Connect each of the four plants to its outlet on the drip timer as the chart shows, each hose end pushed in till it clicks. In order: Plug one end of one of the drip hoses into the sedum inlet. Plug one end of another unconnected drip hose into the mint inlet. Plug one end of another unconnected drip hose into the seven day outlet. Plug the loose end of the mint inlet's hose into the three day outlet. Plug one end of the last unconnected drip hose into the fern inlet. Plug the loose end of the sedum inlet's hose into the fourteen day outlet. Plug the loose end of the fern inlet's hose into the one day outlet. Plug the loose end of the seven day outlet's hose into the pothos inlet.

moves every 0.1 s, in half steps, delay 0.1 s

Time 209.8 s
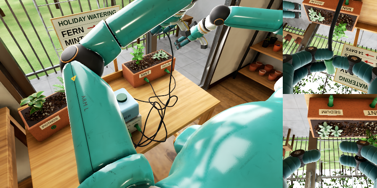C544 R549594438457574552423500436026t500478630i512521631m488521631e645556383 L519558395483570570417528452002t500511628i512497629m488489632e468549324

hold
hold
L483502483500498497500e473488485
L462506461500496494500e448486471
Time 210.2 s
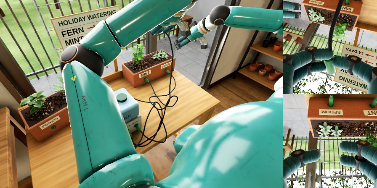C544 R549594438457574552423500436026t500478630i512521631m488521631e645556383 L519558395483570570417528452002t500511628i512497629m488489632e468549324

L445510441498492490500e427486455
L436516431498490487500e421492447
L434518427496490486500e419490437
L435522425493490486500e423500436
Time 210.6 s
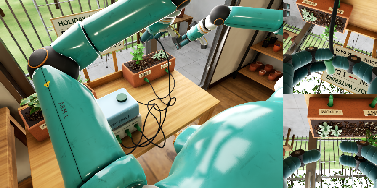C544 R549593438457574552423500436026t500478630i512521631m488521631e645556383 L508560383484571569422533448002t500511628i512497629m488489632e454546315

L438524425492490485500e430516437
L439528423492490482500
L442532423489490480500
L445538426484490478500
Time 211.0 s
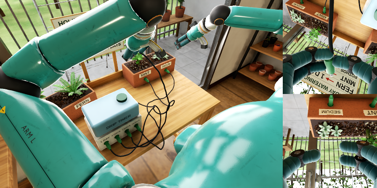C544 R549593438457574552423500436026t500478630i512521631m488521631e645556383 L495566366488575565430540441002t500511628i512497629m488489632e438549301

L448540426484488478500
L451546425484488478500
L454550425483488480500
L455554427483488480500
